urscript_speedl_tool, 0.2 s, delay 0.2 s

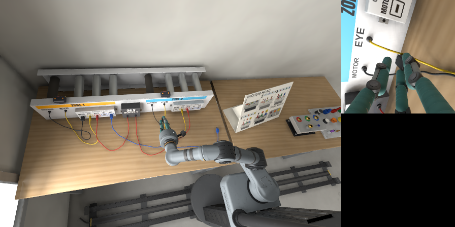R 112 932 429, -11 48 87, 88 45 -13, 25. Base. Camera 1004, 15 88 45, 99 -16 0

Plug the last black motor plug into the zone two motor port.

speedl(in_tool([0.103, 0.119, 0.030, 0.09, -0.03, -0.07]), a=5)
rq_move(255)
set_base([0.000, 0.000, 0.00])
